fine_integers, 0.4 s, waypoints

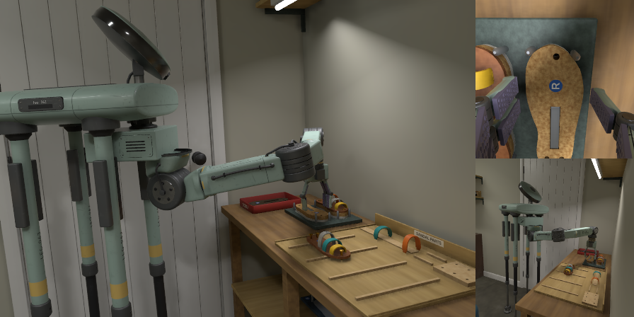R 647 339 868, 1 -1 -100, -90 -44 0, 78. Base. Camera 590 -1091 1259, -15 98 -15, 99 14 -6
64719,33946,86753,26614,-16605,231,7777,0,0,0

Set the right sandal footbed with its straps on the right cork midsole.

64716,33845,87033,26602,-16592,220,7779,4,10,2
